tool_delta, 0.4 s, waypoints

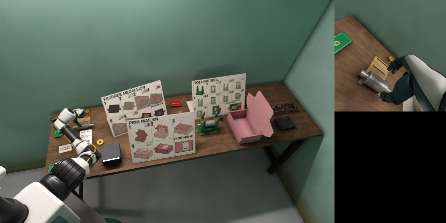R -557 1225 900, 16 99 3, -20 0 98, 56, tips 15 11 124, 24 83 125, 7 83 125, -10 40 66, -21 39 59. Base. Camera 1319, 3 77 63, 100 -3 0

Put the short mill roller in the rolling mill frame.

R509500553500499499501t500499500m500500500r500500500l501500499 B500500500
